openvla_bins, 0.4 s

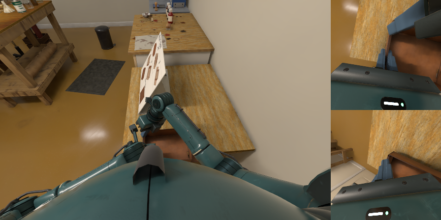R -96 107 622, -42 65 63, 73 -17 66, 0. L -95 169 606, -5 18 98, 100 -6 6, 7. Base. Head -5 50. Camera 606, 0 -64 -77

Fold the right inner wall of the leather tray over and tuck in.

156 113 98 136 139 137 1 128 127 126 127 128 128 49 128 128 128 128 128
